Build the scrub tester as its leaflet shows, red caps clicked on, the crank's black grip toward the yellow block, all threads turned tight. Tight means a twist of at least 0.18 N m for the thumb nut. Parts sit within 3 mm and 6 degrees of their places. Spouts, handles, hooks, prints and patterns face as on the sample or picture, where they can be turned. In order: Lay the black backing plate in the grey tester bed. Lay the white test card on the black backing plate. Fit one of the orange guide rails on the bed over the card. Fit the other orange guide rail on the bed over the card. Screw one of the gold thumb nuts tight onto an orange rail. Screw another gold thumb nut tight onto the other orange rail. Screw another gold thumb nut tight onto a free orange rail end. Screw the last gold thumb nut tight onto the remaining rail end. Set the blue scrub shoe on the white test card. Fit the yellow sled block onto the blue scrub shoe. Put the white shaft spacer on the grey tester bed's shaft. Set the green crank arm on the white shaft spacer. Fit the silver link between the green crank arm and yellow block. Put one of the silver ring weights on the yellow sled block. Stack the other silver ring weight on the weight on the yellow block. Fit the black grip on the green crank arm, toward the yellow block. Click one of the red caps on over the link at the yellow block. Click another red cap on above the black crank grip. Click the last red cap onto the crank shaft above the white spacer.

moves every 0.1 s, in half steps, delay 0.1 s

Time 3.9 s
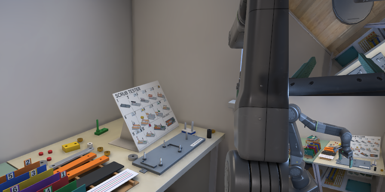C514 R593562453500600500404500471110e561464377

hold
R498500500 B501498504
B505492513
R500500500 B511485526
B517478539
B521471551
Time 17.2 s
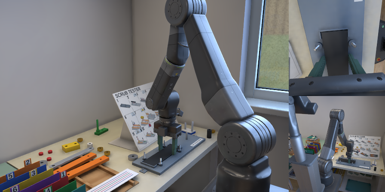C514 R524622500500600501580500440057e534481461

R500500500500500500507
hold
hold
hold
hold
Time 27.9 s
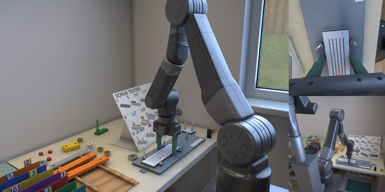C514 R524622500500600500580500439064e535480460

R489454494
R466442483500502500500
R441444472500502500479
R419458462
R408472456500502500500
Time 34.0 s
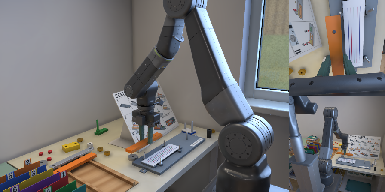C514 R504609496499600500579501439030e532476448

R544522521
R520516509
hold
R501498499
hold
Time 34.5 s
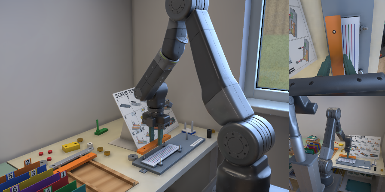C514 R512612500500600500579500439030e534477453

hold
R500502497
R500504497500498500500
R501506499
R501504499500500500500
R501504499
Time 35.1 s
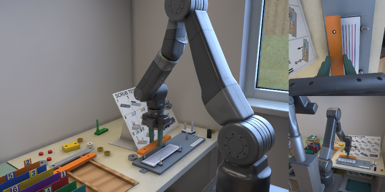C514 R512614500500600500580500440030e534478454

R501506499
R501514499
R501520499
R501522499
R501520499
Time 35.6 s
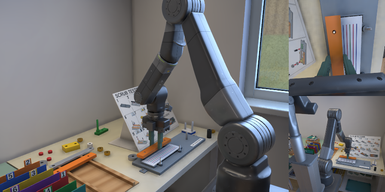C514 R512617500500600500580500440030e532480456

R501510499
hold
hold
R501488499
R501472499
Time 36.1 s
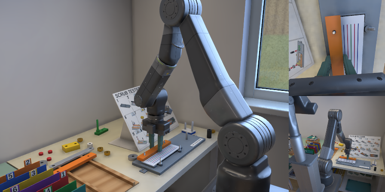C514 R512620500500600500580500440030e530481458

R501460499
R501460499
R501476499
hold
hold
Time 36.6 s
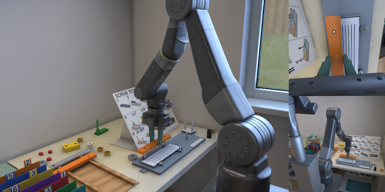C514 R512612500500600500580500440030e535477453

hold
hold
R500498497
hold
R500498497
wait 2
R501500499499500501500
R500502497
R501502499499500501500
